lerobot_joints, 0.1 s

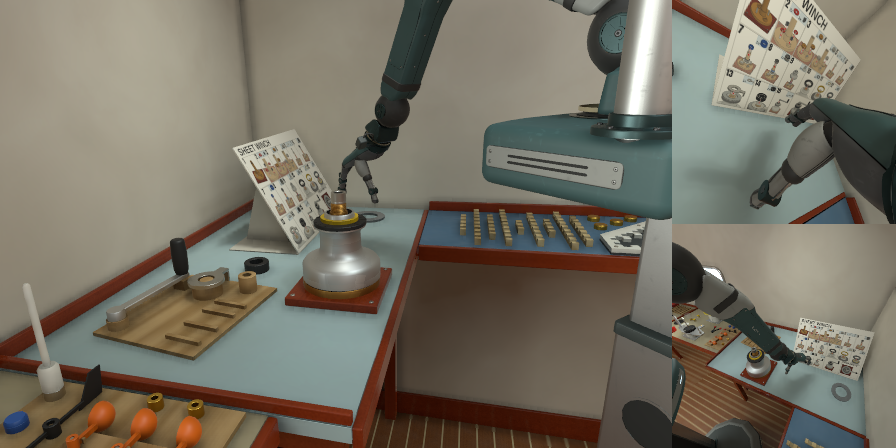R joints -9 48 106 -11 0, 624 109 135, -2 0 -100, 99 16 -2, 96, tips 15 -19 119, 21 109 123, 4 113 122. Torso joints 769. Base. Camera -328 659 408, 85 -44 -30, -47 -88 -4
{"j1.pos": -9.4, "j2.pos": 48.4, "j3.pos": 106.3, "j4.pos": -10.8, "j5.pos": 0.4, "grip.pos": 100, "thumb_x.pos": 15.1, "thumb_y.pos": -19.5, "thumb_z.pos": 119.5, "index_x.pos": 20.7, "index_y.pos": 108.8, "index_z.pos": 122.9, "middle_x.pos": 4.0, "middle_y.pos": 113.2, "middle_z.pos": 121.5, "t1.pos": 768.9, "forward.pos": 0.0, "left.pos": 0.0, "turn_left.pos": 0.0}

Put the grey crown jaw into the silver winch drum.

{"j1.pos": -4.9, "j2.pos": 55.1, "j3.pos": 95.9, "j4.pos": -7.6, "j5.pos": -0.1, "grip.pos": 100, "thumb_x.pos": 15.0, "thumb_y.pos": -20.0, "thumb_z.pos": 119.4, "index_x.pos": 21.4, "index_y.pos": 112.8, "index_z.pos": 120.5, "middle_x.pos": 4.1, "middle_y.pos": 112.9, "middle_z.pos": 121.4, "t1.pos": 768.9, "forward.pos": 0.1, "left.pos": 0.0, "turn_left.pos": 0.0}
